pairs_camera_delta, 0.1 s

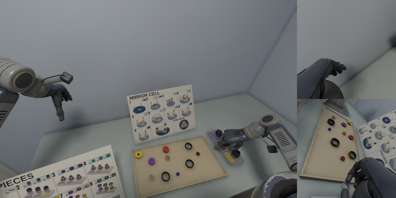R 411 263 685, 0 78 62, -98 -13 16, 7, tips 18 31 107, 18 61 109, 6 45 64, -10 42 57, -22 41 52. L -332 33 519, 0 78 63, 24 61 -76, 96, tips 15 12 123, 21 -106 124, 4 -106 125, -13 -107 122, -28 -104 102. Base. Camera 717, 0 -78 -63

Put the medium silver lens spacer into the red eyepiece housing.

R: position x=+24 y=-19 z=+27 rotation rx=+0.4 ry=+5.2 rz=+4.3 grip=-7 thumb thumb_x=+1 thumb_y=+3 thumb_z=-2 index index_x=+1 index_y=-5 index_z=-3 middle middle_x=+0 middle_y=+0 middle_z=+0 ring ring_x=+0 ring_y=+0 ring_z=+0 little little_x=+0 little_y=+0 little_z=+0 | L: position x=+0 y=+0 z=+0 rotation rx=+0.1 ry=+0.0 rz=+0.0 | base forward=+0 left=+0 turn_left=+0.0
